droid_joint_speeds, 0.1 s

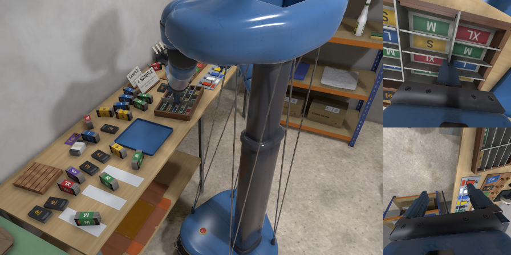R joints 20 -7 136 0 -111 33, 395 -331 217, 30 -11 -95, 78 60 18, 94. L joints -29 38 43 5 -83 63, 558 -65 51, -7 -5 -100, -58 81 0, 2. Torso joints 756. Base. Camera -653 747 1040, 62 -46 -63, -62 -78 -3

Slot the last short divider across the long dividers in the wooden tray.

[0.00, -0.01, 0.01, 0.00, 0.00, 0.00, 0.00, 0.00, 0.05, -0.21, 0.00, 0.17, -0.01, 1.00, 0.000, 0.000, 0.000, 0.00]
